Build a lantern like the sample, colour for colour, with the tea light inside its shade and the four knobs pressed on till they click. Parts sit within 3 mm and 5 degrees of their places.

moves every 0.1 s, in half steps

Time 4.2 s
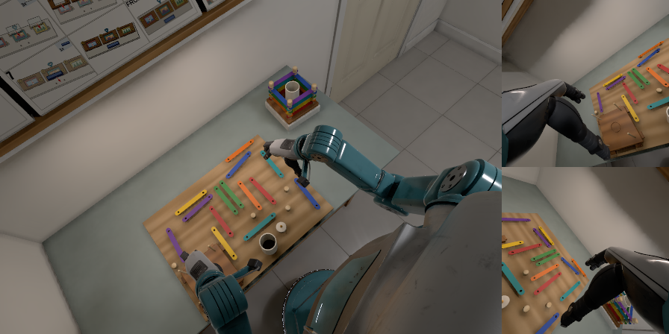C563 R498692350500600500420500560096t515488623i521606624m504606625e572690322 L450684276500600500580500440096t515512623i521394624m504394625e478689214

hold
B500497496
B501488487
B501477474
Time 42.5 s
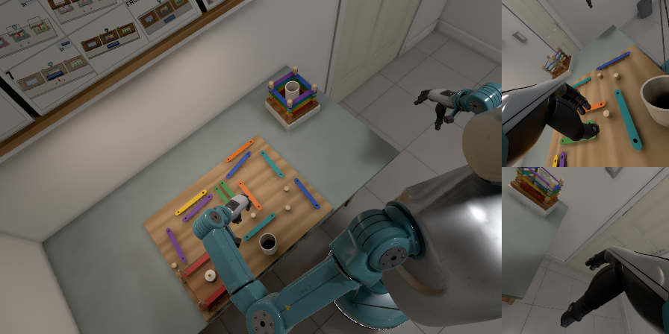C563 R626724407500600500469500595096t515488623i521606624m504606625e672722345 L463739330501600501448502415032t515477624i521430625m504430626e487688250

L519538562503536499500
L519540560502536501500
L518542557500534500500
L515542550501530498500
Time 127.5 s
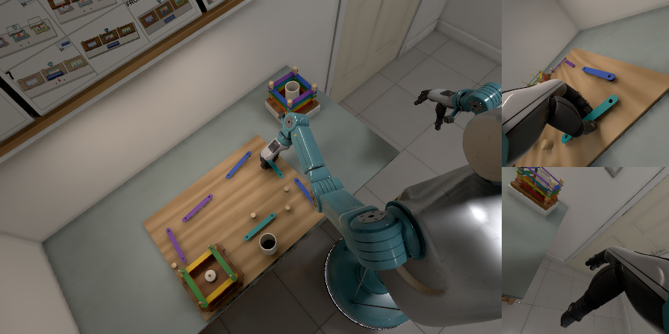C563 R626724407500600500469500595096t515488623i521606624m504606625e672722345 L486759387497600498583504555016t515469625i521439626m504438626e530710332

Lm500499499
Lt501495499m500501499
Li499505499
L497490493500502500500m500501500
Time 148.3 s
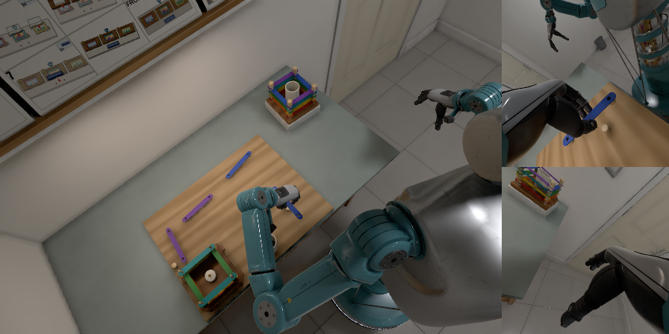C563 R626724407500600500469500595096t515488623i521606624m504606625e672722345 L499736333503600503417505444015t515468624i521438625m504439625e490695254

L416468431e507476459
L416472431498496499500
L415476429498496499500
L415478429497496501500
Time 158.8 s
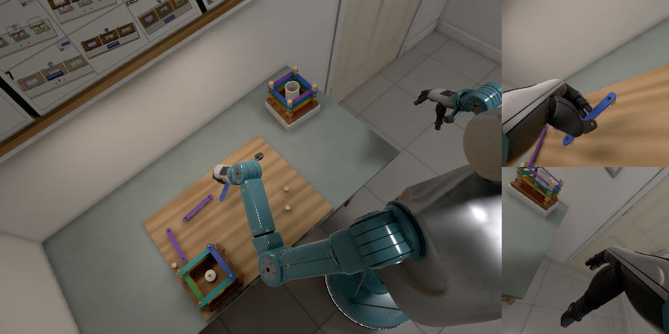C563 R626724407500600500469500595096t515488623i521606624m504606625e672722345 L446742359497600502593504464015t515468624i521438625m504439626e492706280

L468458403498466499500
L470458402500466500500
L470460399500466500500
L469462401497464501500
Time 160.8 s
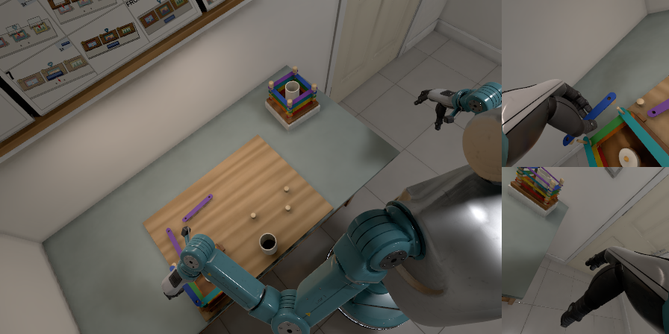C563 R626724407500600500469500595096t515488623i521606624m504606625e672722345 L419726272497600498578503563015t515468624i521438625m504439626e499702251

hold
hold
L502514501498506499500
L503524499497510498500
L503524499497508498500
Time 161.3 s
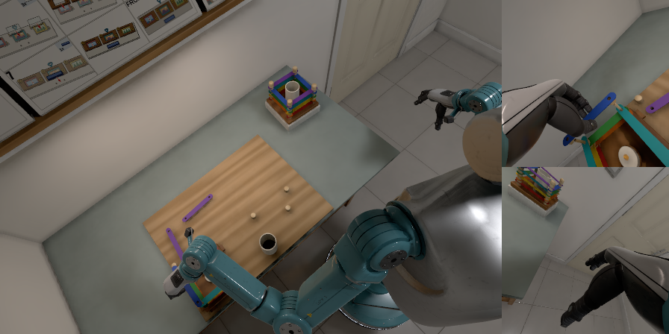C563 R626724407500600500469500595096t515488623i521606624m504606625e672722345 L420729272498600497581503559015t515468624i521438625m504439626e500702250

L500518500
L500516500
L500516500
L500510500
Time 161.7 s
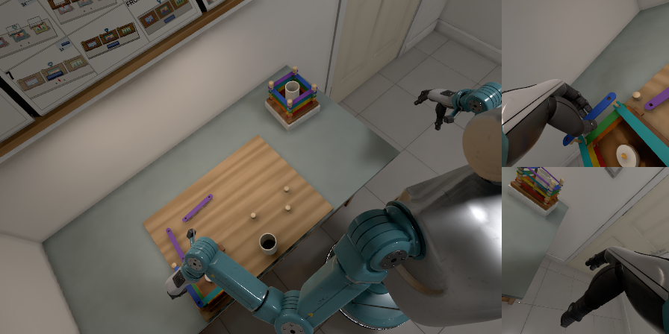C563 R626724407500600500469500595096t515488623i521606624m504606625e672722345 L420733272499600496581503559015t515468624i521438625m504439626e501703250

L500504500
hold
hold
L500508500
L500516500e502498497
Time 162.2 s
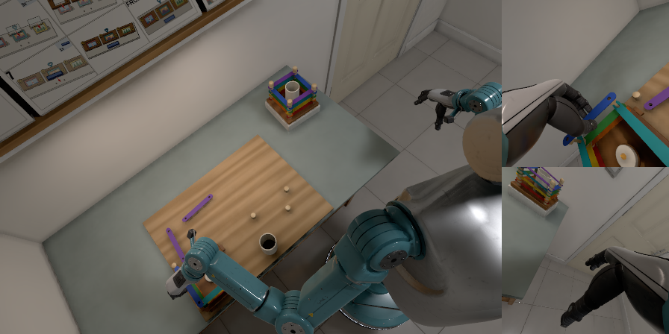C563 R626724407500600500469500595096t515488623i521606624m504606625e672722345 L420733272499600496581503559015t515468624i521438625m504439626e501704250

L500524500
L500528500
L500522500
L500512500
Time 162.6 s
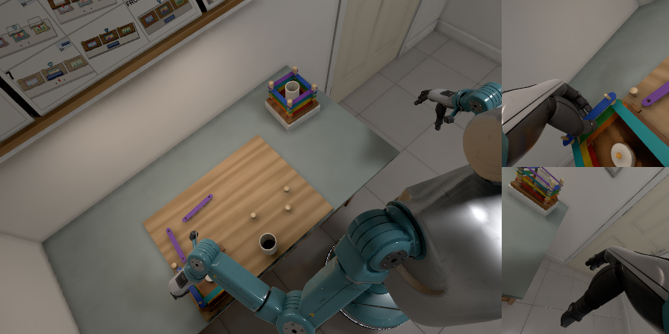C563 R626724407500600500469500595096t515488623i521606624m504606625e672722345 L420739272499600496581503559015t515468624i521438625m504439626e502704250

L500506500
hold
hold
Lt500498499i500501500m500502499
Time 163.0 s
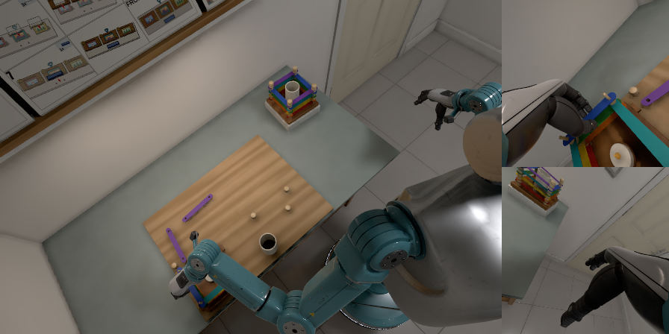C563 R626724407500600500469500595096t515488623i521606624m504606625e672722345 L420739272498600496581503559015t515468624i521438625m504439626e503705250

Lt500499500i500501500m500501500
L500488500t500501500i500499500m500499500
L499472502t500501500m500498500
L492452512502502501500t500502500i500497500m500497500
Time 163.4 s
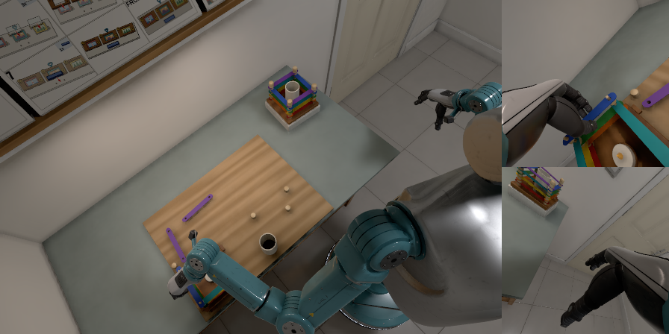C563 R626724407500600500469500595096t515488623i521606624m504606625e672722345 L419735272499600496581503558018t515470624i521437625m504437626e502704250

L484442525t500503500i500497500m500497500
L467460550t500506500i500494500m500493500
L453490572500502500500t500506500i500495500e444474547
L448518581500504500500e448478555
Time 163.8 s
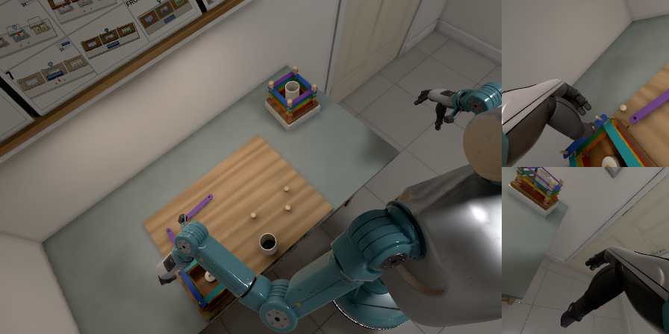C563 R626724407500600500469500595096t515488623i521606624m504606625e672722345 L412729284498600497582503557030t515476625i521431625m504431626e493700257

L451536580e457484560
L453548577502504501500
L454554575
L457560570
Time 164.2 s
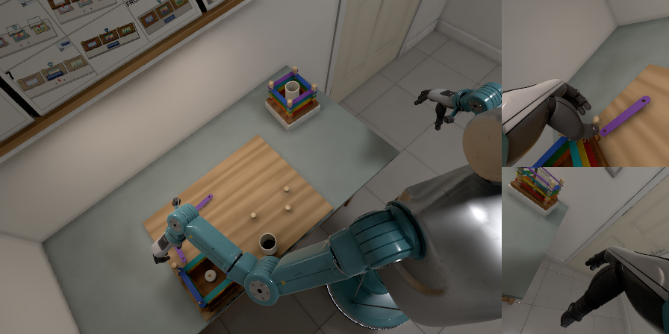C563 R626724407500600500469500595096t515488623i521606624m504606625e672722345 L401740300499600497583503556032t515477624i521430625m504430626e484697271

L458562566502504501500
L466558557
L475550546502502504500
L482540531502502504500
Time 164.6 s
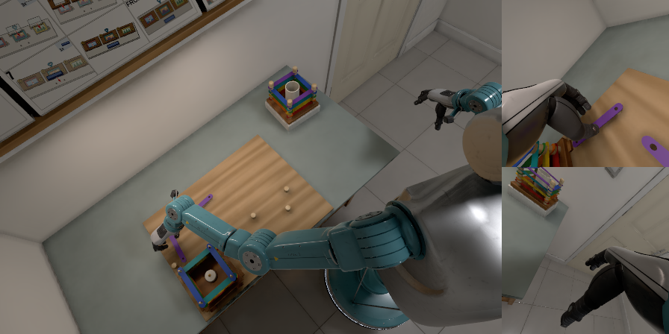C563 R626724407500600500469500595096t515488623i521606624m504606625e672722345 L395751311498600498584503555032t515477624i521430625m504430626e481694289

L491528518
L497516508
hold
hold
hold
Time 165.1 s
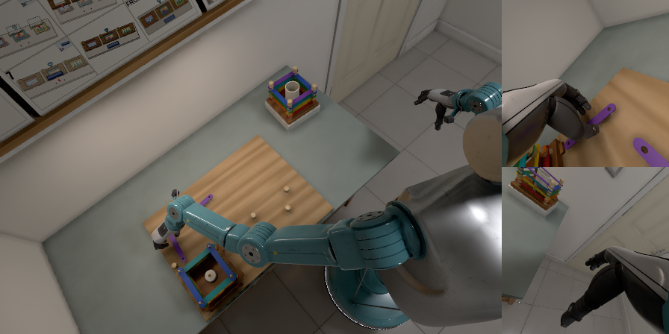C563 R626724407500600500469500595096t515488623i521606624m504606625e672722345 L394754312497600498584503554032t515477624i521430625m504430626e480693293

hold
L508516488t500497500m500501500
L516530479t501494499i500502499m500502499
L512528482t500497500i500502500m500503500
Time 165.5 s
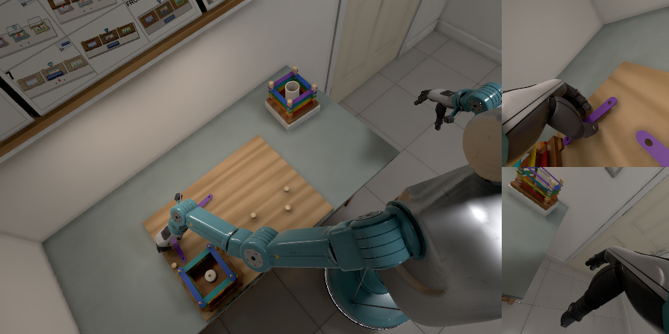C563 R626724407500600500469500595096t515488623i521606624m504606625e672722345 L396758310497600498584503554027t515473624i521431625m504431625e482695290

L504516493t500498500i500501500m500501500
L500508500500498500500t500498500i500501500m500501500
Lt500501500i500499500
L500500500t500501500i500501500
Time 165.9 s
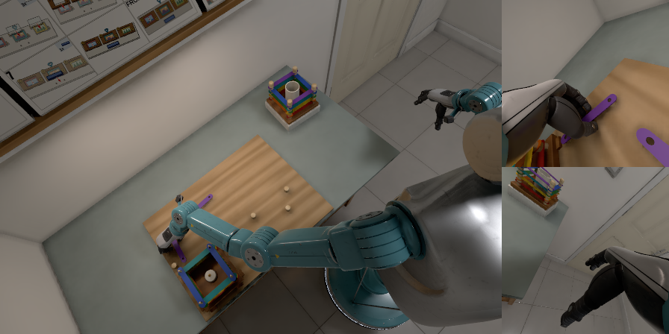C563 R626724407500600500469500595096t515488623i521606624m504606625e672722345 L396759309497600498584503555026t515473624i521432625m504433625e482696291

hold
Lt500498500m500503500
Lt500496500i500506500m500505500
Lt500496500i500504500m500505500
Lt500496500i500504500m500505500
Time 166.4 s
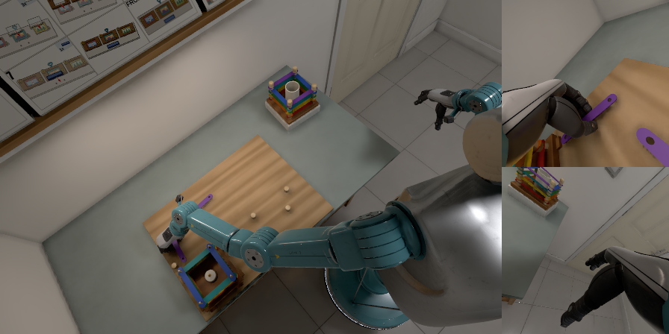C563 R626724407500600500469500595096t515488623i521606624m504606625e672722345 L396759309497600498584503555018t515470624i521436625m504437625e482696291

Lt500496500i500504500m500504500
Lt500501500m500501500
Lt500498499i500499500m500501499
Lt500496498i500500499m500501499
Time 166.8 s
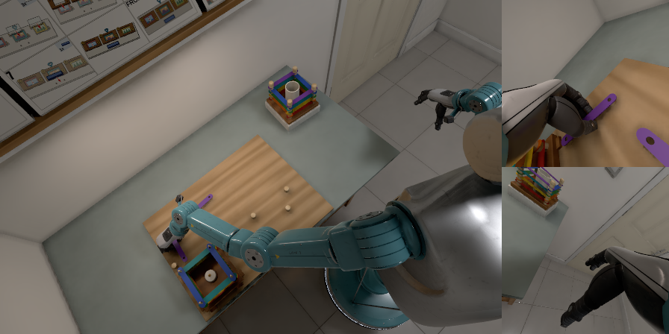C563 R626724407500600500469500595096t515488623i521606624m504606625e672722345 L396759309497600498584503555016t515470624i521438625m504439625e482696291

Lt500495499
Li500502500m500502500
hold
Lt500498500
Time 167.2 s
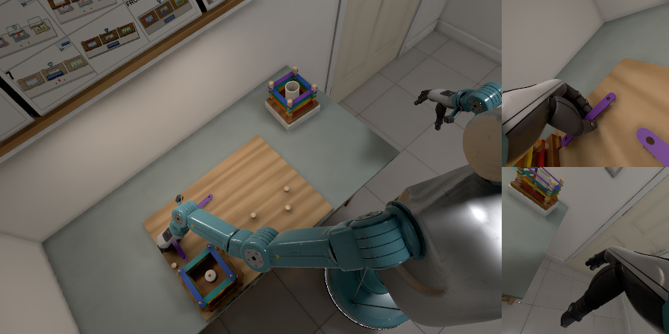C563 R626724407500600500469500595096t515488623i521606624m504606625e672722345 L396759309497600498584503555015t516468624i521438625m504439626e482696291

Lt500499500i500500499m500500499
Lt500500499i500499500m500499500
Lt500501500i500498500m500498500
Lt500502500i500498500m500498500
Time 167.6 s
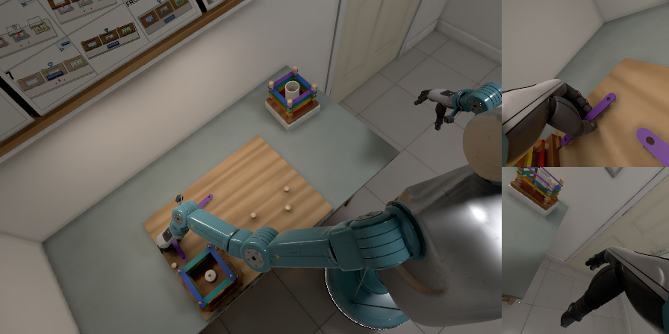C563 R626724407500600500469500595096t515488623i521606624m504606625e672722345 L396759309497600498584503555017t516469624i521437625m504438626e482696291

hold
Lm500497500
Lt500501500
hold
hold
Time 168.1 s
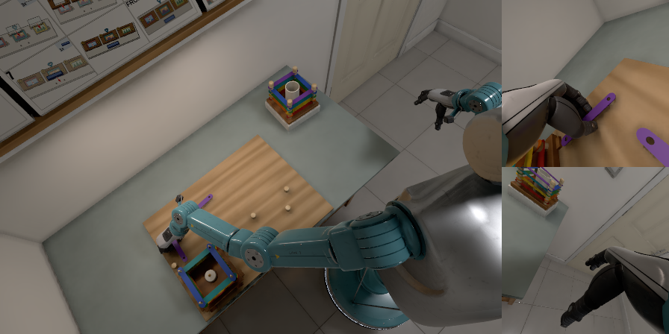C563 R626724407500600500469500595096t515488623i521606624m504606625e672722345 L396759309497600498584503555021t515471624i522435625m504434626e482696291

Lt500497500i500501500m500503500
Lt500495500i500504500m500506500
hold
Lt500496500i500504500m500504500
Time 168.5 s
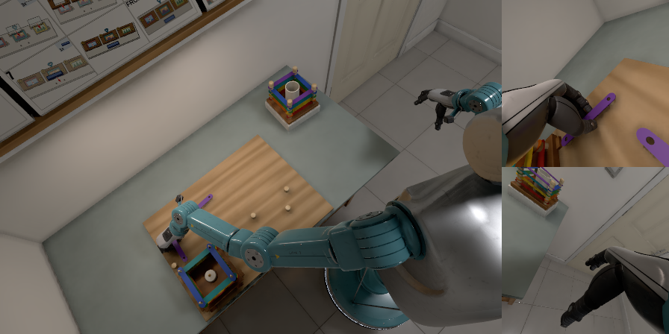C563 R626724407500600500469500595096t515488623i521606624m504606625e672722345 L396759309497600498584503555015t515469625i522438625m504439626e482696291

Lt500497499i499501500m500501499
Lt500496499
hold
Lt500497499i500501499
hold
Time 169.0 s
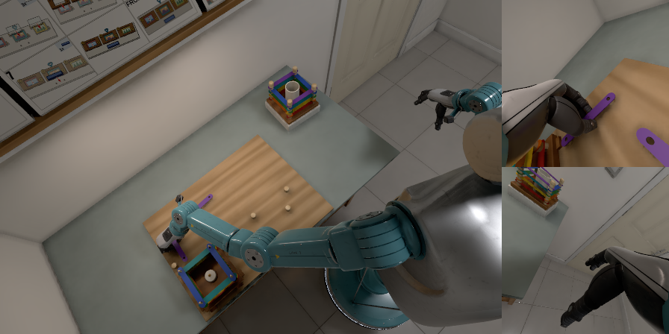C563 R626724407500600500469500595096t515488623i521606624m504606625e672722345 L396759309497600498584503555015t515468624i521437625m504438625e482696291

hold
hold
L500486500
L500466500
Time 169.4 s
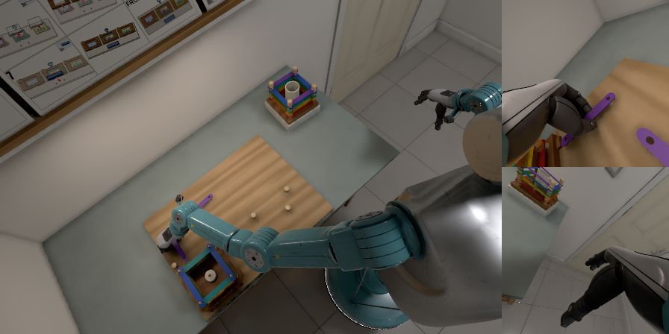C563 R626724407500600500469500595096t515488623i521606624m504606625e672722345 L396758310497600498584503555015t515468624i521437625m504438625e482696290

L501444498
L501426498500502500500
L508414495500512500500
L515414491500524500500
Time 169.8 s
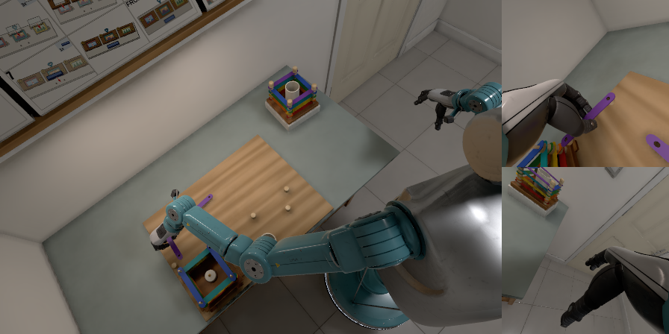C563 R626724407500600500469500595096t515488623i521606624m504606625e672722345 L397743309496600498586504552015t515468624i521437625m504438625e481695282

L521430485500532500500
L524450485500536500500
L523464486498536499500
L523472486499536497500
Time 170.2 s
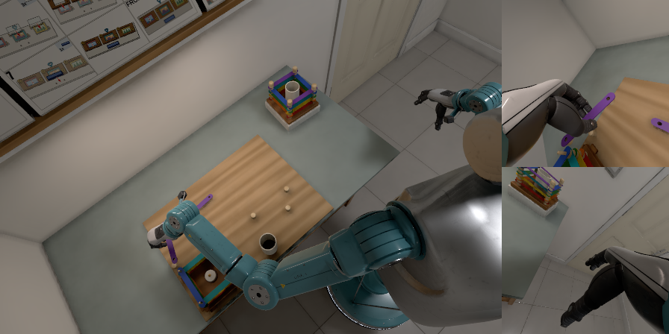C563 R626724407500600500469500595096t515488623i521606624m504606625e672722345 L401731306496600499596505528015t515468624i521437625m504438625e484695267

L524478485501536498500
L524480485500536500500e520498451
L524484485500536500500e518496454
L523486486500536500500
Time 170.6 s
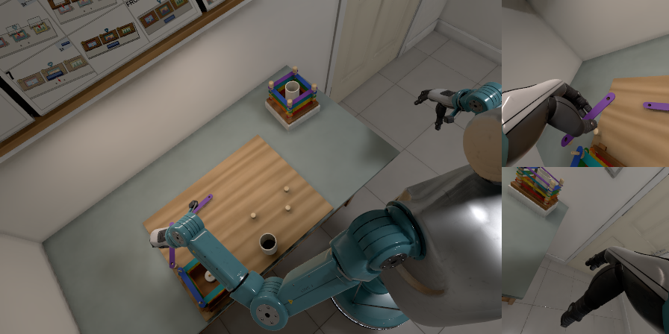C563 R626724407500600500469500595096t515488623i521606624m504606625e672722345 L407727303496600500600504501015t515468624i521437625m504438625e488695257

L523488486500536500500
L523490484500536500500
L524494485499536497500
L523494486499536497500
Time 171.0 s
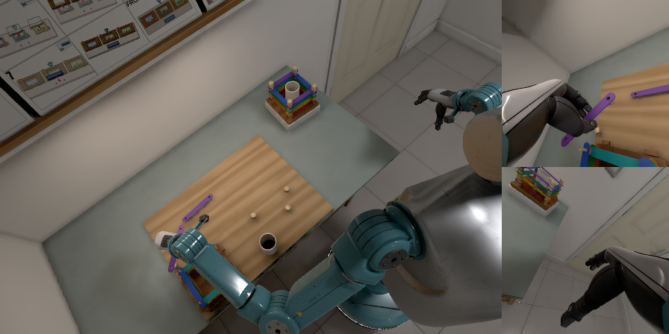C563 R626724407500600500469500595096t515488623i521606624m504606625e672722345 L412724300496600501596504474015t515468624i521437625m504438625e493695249

L523496486500536500500
L524496485500536500500
L524498485500536500500
L521498485500536500500
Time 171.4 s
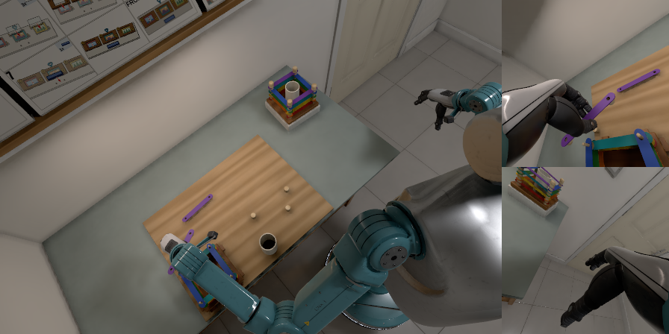C563 R626724407500600500469500595096t515488623i521606624m504606625e672722345 L417723297496600502586504449015t515468624i521437625m504438625e497694244

L521502485500536500500
L523504486501534498500
L520508487501530498500
L516508489500526500500
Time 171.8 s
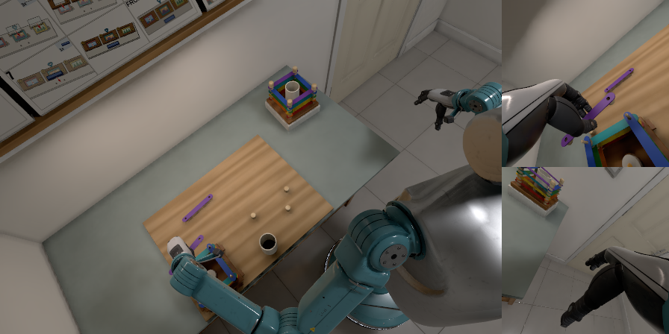C563 R626724407500600500469500595096t515488623i521606624m504606625e672722345 L422724294497600503570505429015t515468624i521437625m504438625e500694240

L512510493500518500500
L508510495498510499500t499497499
L504508498498506499500
hold
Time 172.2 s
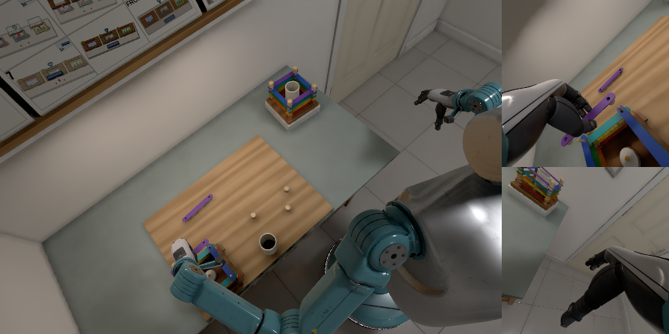C563 R626724407500600500469500595096t515488623i521606624m504606625e672722345 L424726293497600503563504422015t515468624i521437625m504438625e500694240

hold
hold
hold
L504512500500506500500
L507522500500512500500
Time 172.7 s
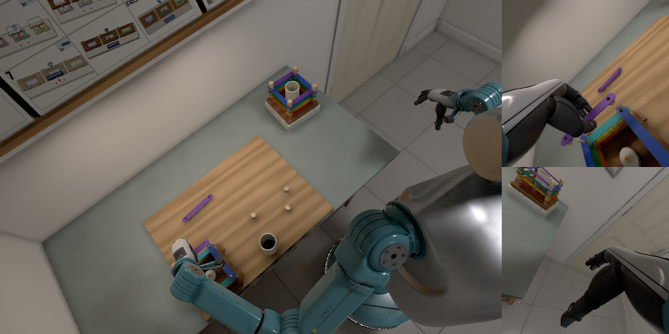C563 R626724407500600500469500595096t515488623i521606624m504606625e672722345 L424727293498600503561504421015t515468624i521437625m504438625e500694240

L504524500500510500500
L500518500
L500516500
L500516500
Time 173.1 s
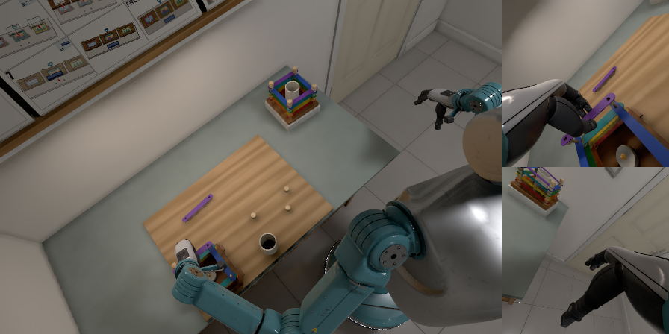C563 R626724407500600500469500595096t515488623i521606624m504606625e672722345 L425731293498600503557504418015t515468624i521437625m504438625e501695240

L500510500
hold
hold
L500510500500502500500
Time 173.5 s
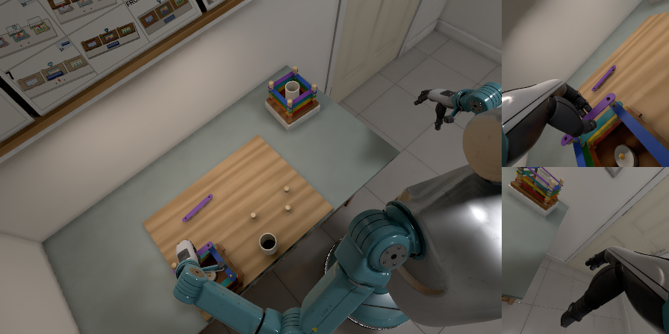C563 R626724407500600500469500595096t515488623i521606624m504606625e672722345 L425733293498600503558504418015t515468624i521437625m504438625e501695240

L499520497
L499520497
L500514500
hold
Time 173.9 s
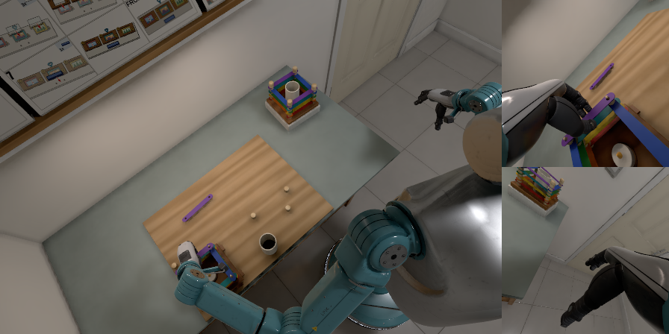C563 R626724407500600500469500595096t515488623i521606624m504606625e672722345 L425736293498600503557504418015t515468624i521437625m504438625e502696241

hold
hold
L500500500t500499500i500501500m500501500
Lt501500500i500501500m500501500
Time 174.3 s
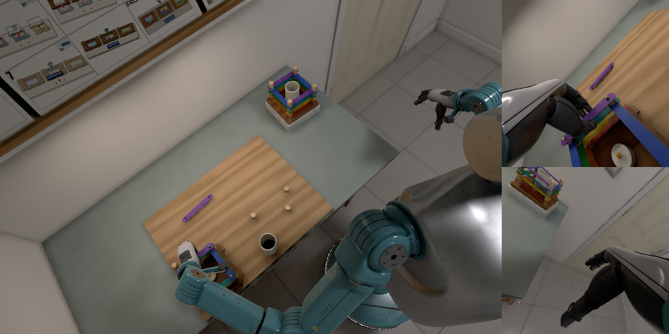C563 R626724407500600500469500595096t515488623i521606624m504606625e672722345 L425737293498600503557504418016t515468624i521437625m504438625e502696241

L500488500t500501500i500499500m500499500
L500474504t500502500i500498500m500498500
L497468527500498500500t500502500i500497500m500497500
L494474553500496500500t500503500i500496500m500496500
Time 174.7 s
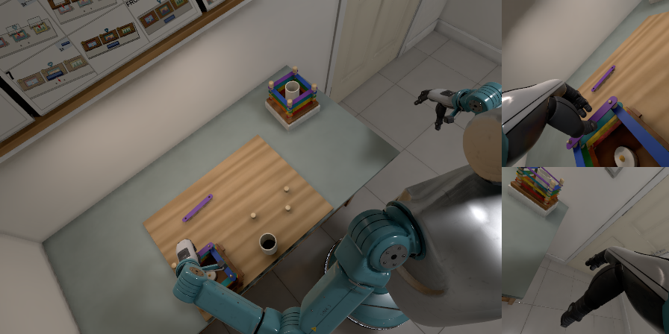C563 R626724407500600500469500595096t515488623i521606624m504606625e672722345 L424732295498600503557504418019t515470624i521435625m504436626e500695241

L492494578500494500500t500506500i500494500m500493500
L491514592500492500500i500496500
L489528595502492501500t500504500
L490536593502494501500
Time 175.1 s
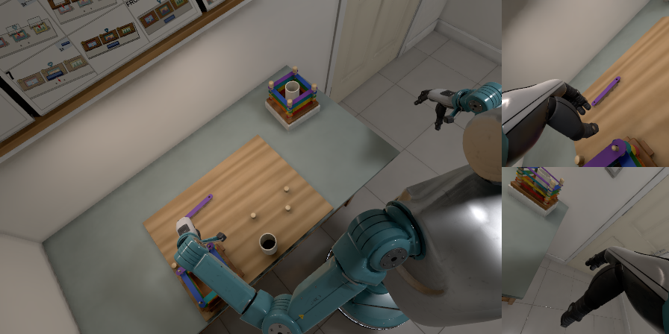C563 R626724407500600500469500595096t515488623i521606624m504606625e672722345 L422734314498600503562504421031t515476624i521430625m504430626e493696249

L491542592502494501500
L489544591502492501500
L490546589500492500500
L492548583500494500500
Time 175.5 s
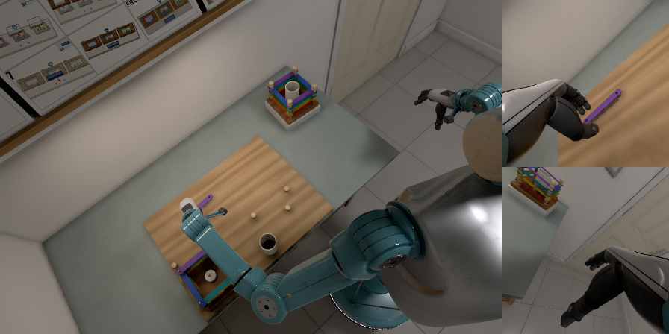C563 R626724407500600500469500595096t515488623i521606624m504606625e672722345 L420744333498600503566503425032t515476624i521430625m504429626e488698263

L493546569502494501500
L495542556
L498534537502498501500
L499524521
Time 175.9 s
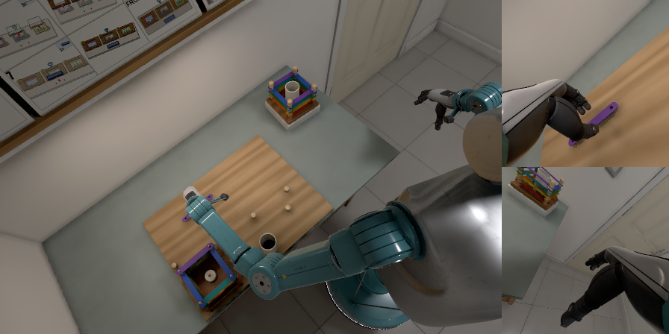C563 R626724407500600500469500595096t515488623i521606624m504606625e672722345 L419752345498600503568504427032t515476624i521430625m504429626e487701275

L501512510
L501504503
hold
hold
hold
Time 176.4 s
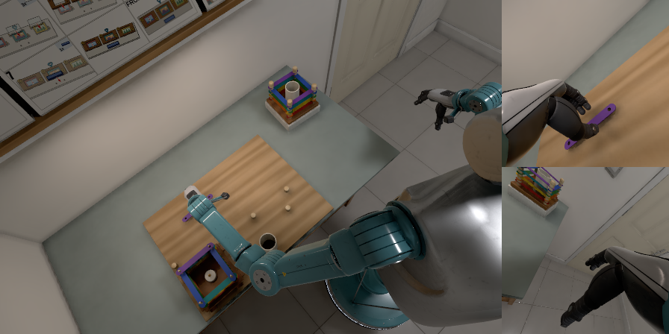C563 R626724407500600500469500595096t515488623i521606624m504606625e672722345 L419754346497600503568504427032t515476624i521430625m504429626e487701276

L489516488498498499500t500499500m501501500
L480530480t501495500i500502500m501502500
L484528485t500497500m500503500
L494516494t500498500i500501500
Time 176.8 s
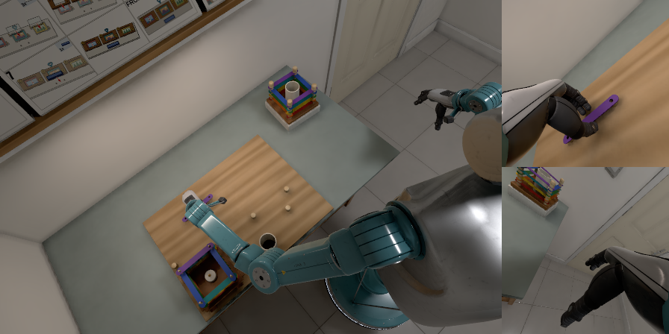C563 R626724407500600500469500595096t515488623i521606624m504606625e672722345 L416759344498600503569503427027t515473624i521432625m504432626e487701278

L501508498t500497499i500502499m500502499
Lt500499500i501500500
Lt500497500i500501500m500501500
Lm500501500
Lt500499500
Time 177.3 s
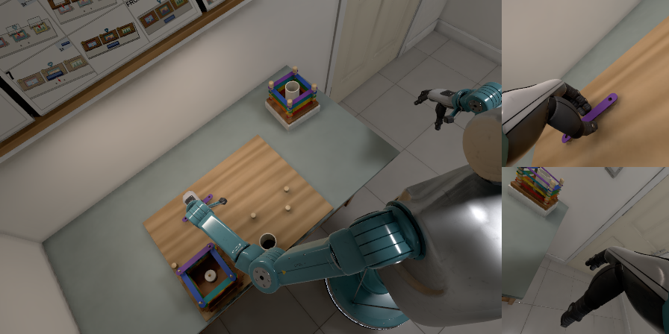C563 R626724407500600500469500595096t515488623i521606624m504606625e672722345 L416759343498600503569503428022t515470624i521433625m504434625e487701278

Lt500497500i500506500m500505500
Lt500497500i500503500
Lt500497500i500504500m500504500
Lt500501500i500504500
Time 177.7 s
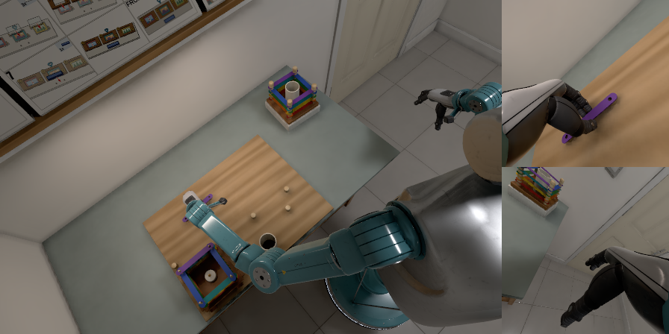C563 R626724407500600500469500595096t515488623i521606624m504606625e672722345 L416759343498600503569503428016t515468624i521437625m504437625e487701278

Lm500499500
Lt500498500i500499500m500501500
Lt500495499i500499500
Lt500494499
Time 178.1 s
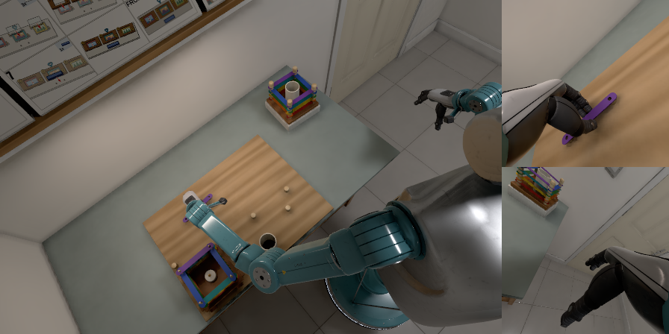C563 R626724407500600500469500595096t515488623i521606624m504606625e672722345 L416759343498600503569503428016t515468624i521437625m504438626e487701278

Lt500496499i500502499m500502499
hold
L500498500
L500486500
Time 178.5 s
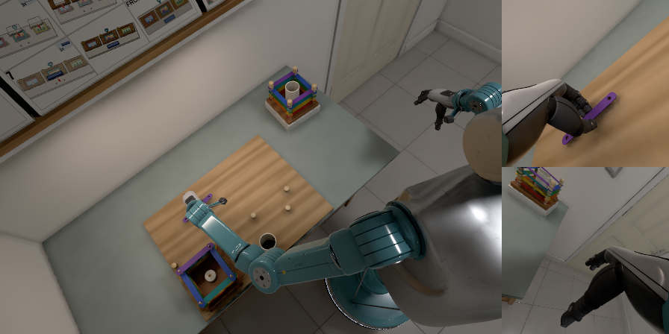C563 R626724407500600500469500595096t515488623i521606624m504606625e672722345 L416759344498600503569503427015t515468624i521437625m504438625e487701278

L500470496
L505448484
L511430469
L519424448500502500500
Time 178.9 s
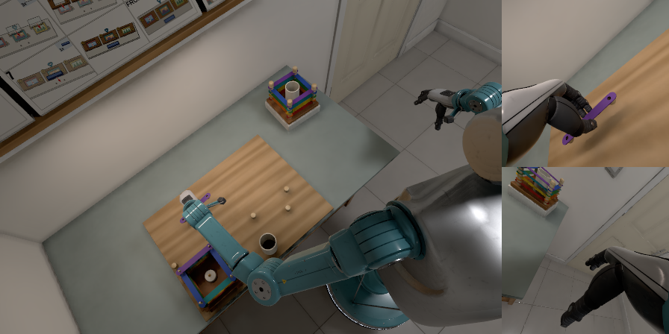C563 R626724407500600500469500595096t515488623i521606624m504606625e672722345 L418746339497600503569504427015t515468624i521437625m504438625e486699271

L525426433
L528434420500504500500
L532442414
L534450407
